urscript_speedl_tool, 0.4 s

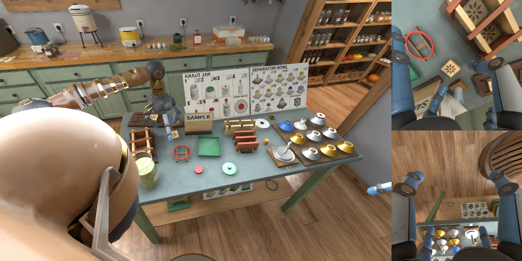R 607 452 145, 0 100 0, -79 0 61, 195, tips 0 -110 179, 109 0 179, 0 109 179, -109 0 179. L -165 564 640, 1 100 -1, -94 0 -33, 76, tips 0 48 179, 144 0 159, 0 -48 179, -144 0 159. Base. Head 37 44. Camera 683, 0 70 72, 100 0 0

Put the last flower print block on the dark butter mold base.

speedl(in_tool([-0.001, -0.001, 0.001, 0.00, 0.00, 0.00]), a=5) # right
rq_move(0) # right
set_thumb([0.000, 0.000, 0.000]) # right
set_index([0.000, 0.000, 0.000]) # right
set_middle([0.000, 0.000, 0.000]) # right
set_ring([0.000, 0.000, 0.000]) # right
speedl(in_tool([0.040, -0.066, 0.119, -0.02, 0.01, 0.13]), a=5) # left
rq_move(156) # left
set_thumb([0.000, 0.000, 0.000]) # left
set_index([0.000, 0.000, 0.000]) # left
set_middle([0.000, 0.000, 0.000]) # left
set_ring([0.000, 0.000, 0.000]) # left
set_base([0.000, 0.000, 0.000])
set_head([0.00, 0.00])
